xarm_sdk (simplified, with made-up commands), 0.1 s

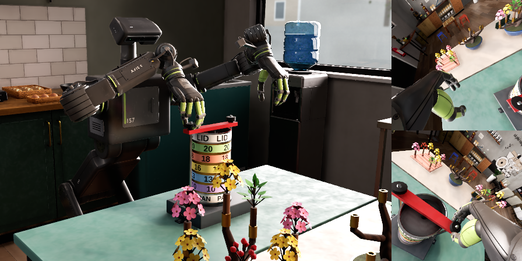R 490 -78 303, 0 1 -100, 100 3 0, 21, tips 10 28 124, 24 64 125, 6 66 125, -10 41 57, -22 42 51. L 545 210 358, -7 -7 -99, -99 -10 8, 46, tips 15 -16 124, 24 -77 125, 6 -77 125, -10 -40 66, -22 -39 60. Base. Camera 1531 -946 587, -74 63 -22, 65 76 1
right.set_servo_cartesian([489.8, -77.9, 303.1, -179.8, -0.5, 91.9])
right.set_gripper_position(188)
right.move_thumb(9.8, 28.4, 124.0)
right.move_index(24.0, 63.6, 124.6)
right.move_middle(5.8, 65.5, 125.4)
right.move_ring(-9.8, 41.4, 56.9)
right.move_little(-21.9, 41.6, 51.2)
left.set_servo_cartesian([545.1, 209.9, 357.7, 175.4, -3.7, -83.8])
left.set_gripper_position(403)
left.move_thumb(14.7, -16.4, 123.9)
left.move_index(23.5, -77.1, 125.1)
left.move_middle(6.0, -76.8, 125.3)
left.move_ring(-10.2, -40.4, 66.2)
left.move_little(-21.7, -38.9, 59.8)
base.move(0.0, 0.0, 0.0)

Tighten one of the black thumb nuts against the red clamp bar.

right.set_servo_cartesian([489.9, -77.6, 303.9, -179.5, -0.4, 66.9])
right.set_gripper_position(56)
right.move_thumb(21.0, 56.3, 114.0)
right.move_index(21.9, 53.6, 121.6)
right.move_middle(5.2, 50.9, 119.4)
right.move_ring(-9.8, 42.0, 56.4)
right.move_little(-21.6, 41.9, 50.5)
left.set_servo_cartesian([545.0, 209.9, 357.6, 175.4, -3.7, -83.9])
left.set_gripper_position(405)
left.move_thumb(14.8, -16.2, 123.9)
left.move_index(23.3, -76.9, 125.1)
left.move_middle(6.0, -77.0, 125.4)
left.move_ring(-10.2, -40.5, 66.3)
left.move_little(-21.2, -38.9, 60.2)
base.move(-0.2, -0.3, 0.0)
